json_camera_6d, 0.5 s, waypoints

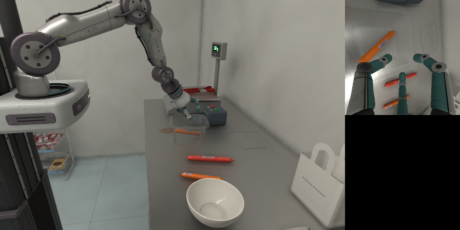R 84 -2 867, 52 63 58, 76 -3 -65, 46, tips 0 -29 124, 26 15 123, -26 15 123. Camera 471, 0 -93 -37
{"arm": {"position": [0.084, -0.002, 0.867], "rotation": [0.392, -0.776, 0.494, 0.759, -0.032, -0.651], "gripper": 0.046, "thumb": [0.000, -0.029, 0.124], "index": [0.026, 0.015, 0.123], "middle": [-0.026, 0.015, 0.123]}}

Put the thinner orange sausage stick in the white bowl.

{"arm": {"position": [0.102, 0.103, 0.707], "rotation": [0.425, -0.872, 0.243, 0.394, -0.064, -0.917], "gripper": 0.046, "thumb": [0.000, -0.029, 0.123], "index": [0.026, 0.015, 0.123], "middle": [-0.026, 0.015, 0.123]}}
